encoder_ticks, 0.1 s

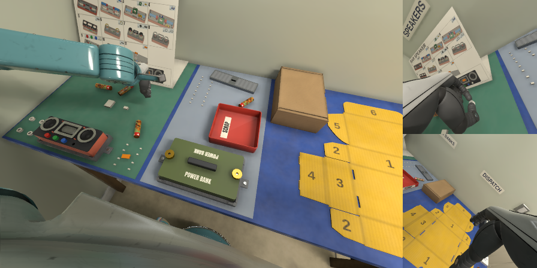R joints -8 75 76 125 94 -111 22, 315 -453 313, 0 0 -100, 100 0 0, 96, tips 15 -12 123, 21 106 124, 4 106 125. L joints 112 63 -121 122 40 -72 102, 519 329 66, 9 1 -100, -88 -47 -9, 2, tips 17 -34 106, 18 -57 108, 7 -44 66. Torso joints 252. Base. Head 18 57. Camera 158 21 471, 52 17 -84, 31 -95 0
1961,2896,2910,3475,3123,779,2300,96,15,-12,123,21,106,124,4,106,125,3325,2767,676,3434,2500,1231,3211,2,17,-34,106,18,-57,108,7,-44,66,252,0,0,2048,2254,2696

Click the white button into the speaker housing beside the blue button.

1962,2898,2911,3474,3125,778,2301,96,15,-12,123,21,106,124,4,106,125,3384,2872,652,3500,2504,1290,3085,1,18,-38,104,19,-53,105,7,-44,66,250,0,0,2048,2253,2696
